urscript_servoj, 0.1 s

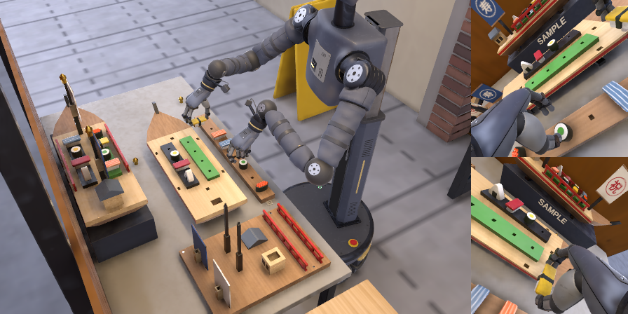R joints 38 29 -41 106 28 -83 32, 565 -130 114, 0 0 -100, 98 22 0, 57, tips 15 11 125, 24 82 125, 7 83 125, -10 43 56, -22 42 50. L joints 38 28 -68 120 9 -102 81, 450 78 61, 0 0 -100, -97 -22 0, 42, tips 15 -18 125, 24 -75 126, 7 -75 125, -10 -40 66, -21 -39 60. Torso joints 725. Base. Camera 803 1298 1205, -20 -72 -67, -96 28 -1
servoj([0.6586, 0.5037, -0.7099, 1.8543, 0.4936, -1.4444, 0.5651]) # right
rq_move(104) # right
set_thumb([0.015, 0.011, 0.125]) # right
set_index([0.024, 0.082, 0.125]) # right
set_middle([0.007, 0.083, 0.125]) # right
set_ring([-0.010, 0.043, 0.056]) # right
set_little([-0.022, 0.042, 0.050]) # right
servoj([0.6627, 0.4818, -1.1788, 2.0896, 0.1597, -1.7749, 1.4098]) # left
rq_move(143) # left
set_thumb([0.015, -0.018, 0.125]) # left
set_index([0.024, -0.075, 0.126]) # left
set_middle([0.007, -0.075, 0.125]) # left
set_ring([-0.010, -0.040, 0.066]) # left
set_little([-0.021, -0.039, 0.060]) # left
set_torso([0.725])
set_base([0.000, 0.000, 0.0000])

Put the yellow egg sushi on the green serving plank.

servoj([0.7357, 0.3661, -0.7660, 1.7540, 0.4308, -1.4772, 0.5941]) # right
rq_move(144) # right
set_thumb([0.016, 0.028, 0.123]) # right
set_index([0.023, 0.073, 0.124]) # right
set_middle([0.006, 0.074, 0.123]) # right
set_ring([-0.010, 0.042, 0.056]) # right
set_little([-0.021, 0.041, 0.051]) # right
servoj([0.6341, 0.4859, -1.2039, 2.0935, 0.1295, -1.7646, 1.4311]) # left
rq_move(142) # left
set_thumb([0.015, -0.018, 0.124]) # left
set_index([0.024, -0.076, 0.126]) # left
set_ring([-0.010, -0.041, 0.066]) # left
set_little([-0.021, -0.039, 0.059]) # left
set_base([0.000, 0.000, 0.0001])
